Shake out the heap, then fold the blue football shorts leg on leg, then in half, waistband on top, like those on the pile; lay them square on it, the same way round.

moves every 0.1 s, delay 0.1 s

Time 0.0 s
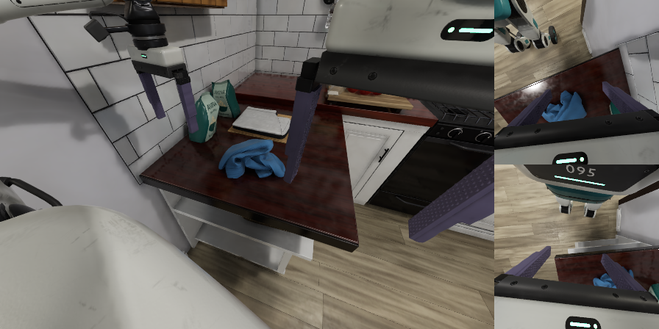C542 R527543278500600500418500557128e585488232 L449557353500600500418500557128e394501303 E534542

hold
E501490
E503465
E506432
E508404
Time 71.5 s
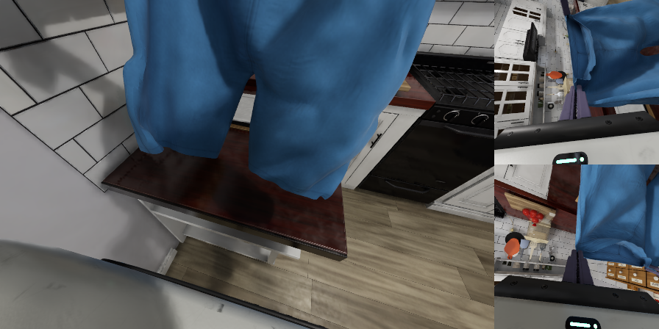C549 R552472334493545589400500493003e603496253 L475472359582532548487592462003e384497279 E514549

R486536455 L483537454
R486542452 L483542450500500500500
R493525472 L490526470
R502502499 L500503499
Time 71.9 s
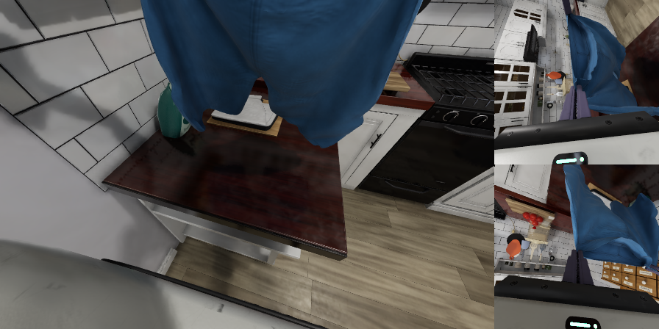C549 R547486318494543590400500493003e611502249 L470485343582530549488592463003e371511270 E514549

R511476529 L509477529
R516456549 L514458549
R515460544 L512463543
R508480521 L506482521
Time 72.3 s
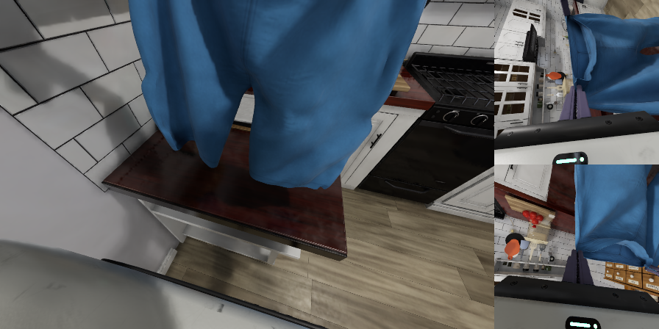C549 R551473333493546589400499492003e604496253 L475473358582532547486591461003e384497278 E514549

R498504491502501499500 L495505492
R489529463 L486529464e467531480
R485543449 L482544448e459547473
R490533463 L487533461
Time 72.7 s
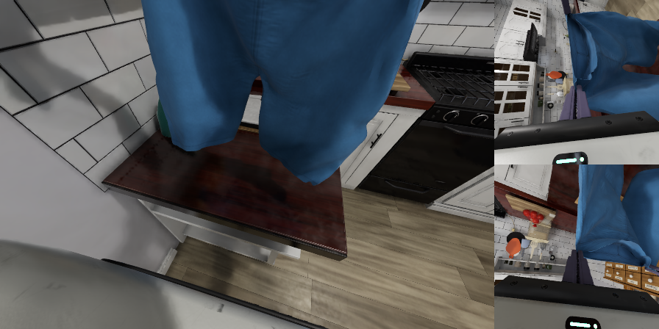C549 R548482321494543590400500493003e610500250 L471482346582530549488592463003e373508272 E514549

R497513486 L495514484
R501503499
hold
hold
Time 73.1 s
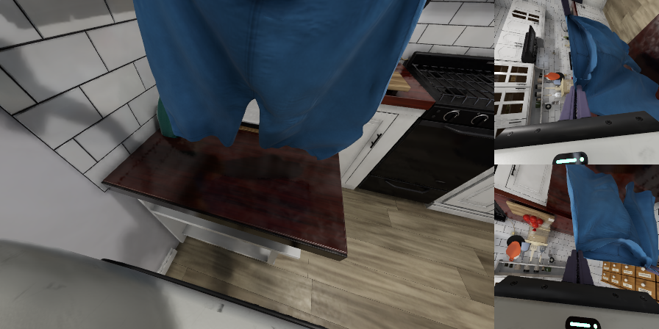C549 R547486318494544590400500493003e611501249 L470486342582531548487592462003e371511270 E514549

hold
hold
hold
hold
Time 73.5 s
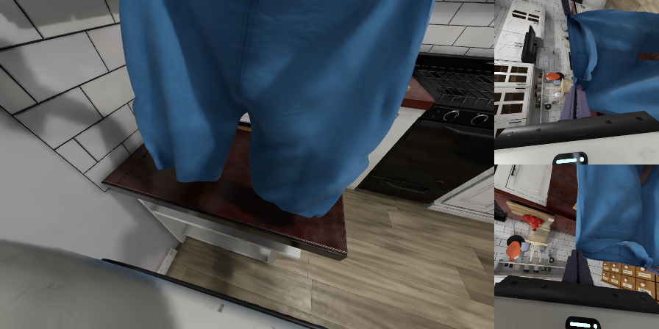C549 R547486318494544590400500493003e611501249 L470486342582531548487592462003e371511270 E514549

hold
hold
hold
hold
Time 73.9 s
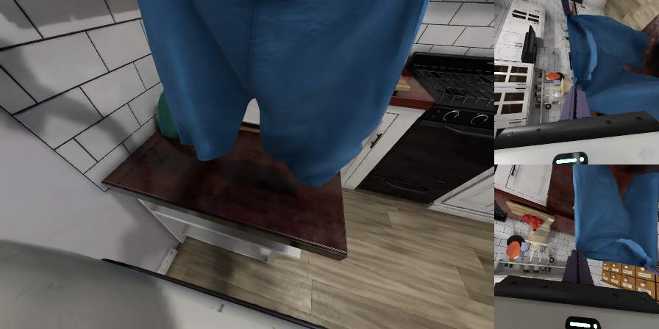C549 R547486318494544590400500493003e611501249 L470486342582531548487592462003e371511270 E514549

hold
hold
hold
hold
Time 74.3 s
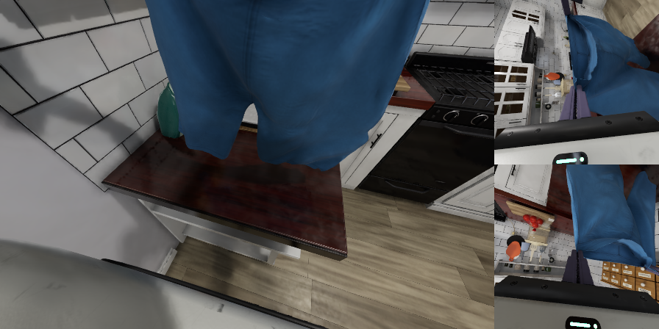C549 R547486318494544590400500493003e611501249 L470486342582531548487592462003e371511270 E514549

hold
hold
hold
hold
